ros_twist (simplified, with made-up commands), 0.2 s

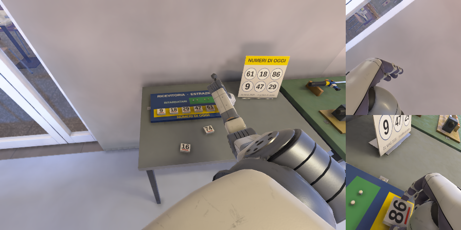R 435 -722 56, 22 -14 -97, -55 -84 0, 29, tips 15 16 124, 15 75 125, 6 45 63, -10 43 56, -22 42 51. L 529 48 593, 21 -97 11, -98 -21 -4, 96, tips 15 12 123, 21 -106 124, 4 -106 125, -13 -107 122, -28 -104 102. Base. Head -40 48. Camera 112 -50 712, 51 -43 -74, -64 -77 0

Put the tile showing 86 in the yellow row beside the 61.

right_twist: {linear: {x: 0.001, y: -0.001, z: -0.012}, angular: {x: 0.03, y: -0.01, z: -0.02}}
right_gripper: {position: 0.014}
right_thumb: {thumb_x: 0.000, thumb_y: 0.000, thumb_z: 0.000}
right_index: {index_x: 0.000, index_y: 0.000, index_z: 0.000}
right_middle: {middle_x: 0.000, middle_y: 0.000, middle_z: 0.000}
right_ring: {ring_x: 0.000, ring_y: 0.000, ring_z: 0.000}
right_little: {little_x: 0.000, little_y: 0.000, little_z: 0.000}
left_twist: {linear: {x: 0.000, y: 0.000, z: 0.000}, angular: {x: 0.00, y: 0.00, z: 0.00}}
left_gripper: {position: 0.096}
left_thumb: {thumb_x: 0.000, thumb_y: 0.000, thumb_z: 0.000}
left_index: {index_x: 0.000, index_y: 0.000, index_z: 0.000}
left_middle: {middle_x: 0.000, middle_y: 0.000, middle_z: 0.000}
left_ring: {ring_x: 0.000, ring_y: 0.000, ring_z: 0.000}
left_little: {little_x: 0.000, little_y: 0.000, little_z: 0.000}
cmd_vel: {linear: {x: 0.000, y: 0.000}, angular: {z: 0.00}}
head: {pan: 0.00, tilt: 0.00}
